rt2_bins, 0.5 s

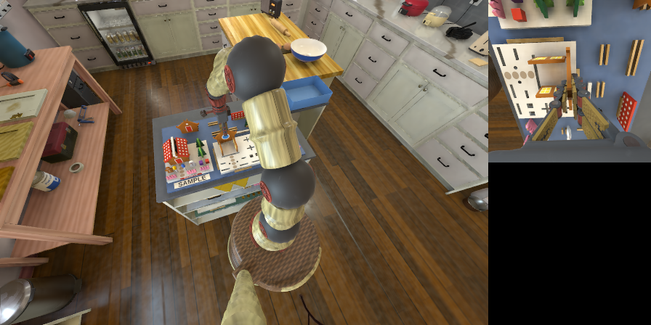R 569 -139 128, -1 -4 -100, 94 -34 0, 6. Base. Camera 30 149 836, 39 -31 -87, -62 -79 0

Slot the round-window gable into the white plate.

0 126 129 122 128 128 128 255 128 128 128
